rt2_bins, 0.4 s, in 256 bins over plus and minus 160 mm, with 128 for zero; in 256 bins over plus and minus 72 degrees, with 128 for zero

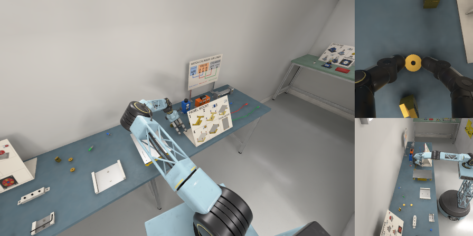R 849 -211 25, -4 -44 -90, -100 9 0, 24, tips 0 -26 176, 30 124 158, 0 22 178, -30 121 160. Base. Camera 16 170 928, 68 -30 -68, -40 -92 0

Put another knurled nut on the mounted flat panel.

0 128 128 136 128 128 128 241 128 128 128 128 120 134 128 127 128 128 125 132 128 128 128
